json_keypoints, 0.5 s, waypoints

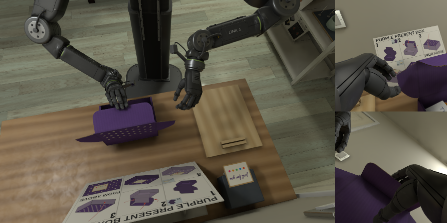R 547 -40 996, 91 39 -13, 10 9 99, 81, tips 13 -10 103, 18 89 104, 3 90 105, -11 90 102, -24 88 86. L 525 133 1021, 36 -47 -81, -92 -32 -22, 22, tips 12 -22 104, 18 -56 105, 4 -56 105, -11 -57 102, -23 -59 91. Base. Camera 839 91 1636, -41 1 -91, -2 100 2
{"right": {"points": [437.5, -85.9, 1011.7, 541.9, -44.3, 946.1, 552.4, -35.1, 1045.7], "thumb": [12.6, -10.5, 103.2], "index": [17.5, 89.2, 104.1], "middle": [3.3, 89.6, 105.1], "ring": [-10.6, 89.8, 101.9], "little": [-23.6, 88.1, 85.6]}, "left": {"points": [481.9, 188.9, 1118.0, 505.9, 125.9, 1016.6, 544.2, 139.3, 1025.9], "thumb": [12.4, -22.1, 104.3], "index": [17.9, -56.4, 105.4], "middle": [3.8, -56.3, 104.8], "ring": [-10.5, -57.3, 102.0], "little": [-22.9, -58.6, 91.2]}, "base": [0.0, 0.0, 0.000]}

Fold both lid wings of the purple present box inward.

{"right": {"points": [435.2, -90.0, 1007.8, 510.9, -55.5, 907.8, 554.0, -38.2, 997.0], "thumb": [12.5, -10.3, 103.3], "index": [17.7, 86.0, 105.4], "middle": [3.3, 89.2, 105.1], "ring": [-10.6, 89.9, 102.2], "little": [-23.7, 87.8, 85.8]}, "left": {"points": [486.3, 187.0, 1114.8, 515.4, 122.3, 1015.8, 552.4, 138.2, 1025.0], "thumb": [12.5, -22.4, 104.4], "ring": [-10.5, -56.6, 102.5], "little": [-23.0, -57.9, 91.3]}, "base": [0.0, 0.1, 0.000]}
